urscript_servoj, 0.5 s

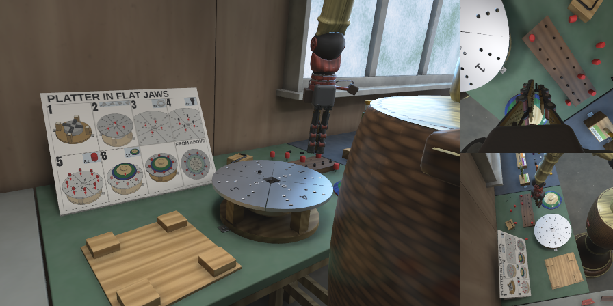R joints 20 40 18 101 -4 18 -76, 557 -196 946, 4 -4 -100, 87 -50 5, 9. Torso joints 412. Camera -98 412 1202, 85 -43 -32, -44 -90 3
servoj([0.3465, 0.7006, 0.3124, 1.7602, -0.0674, 0.3177, -1.3348])
rq_move(237)
set_torso([0.412])

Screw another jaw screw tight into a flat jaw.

servoj([0.2998, 0.5983, 0.3828, 1.9336, -0.0104, 0.2259, -1.9519])
rq_move(238)
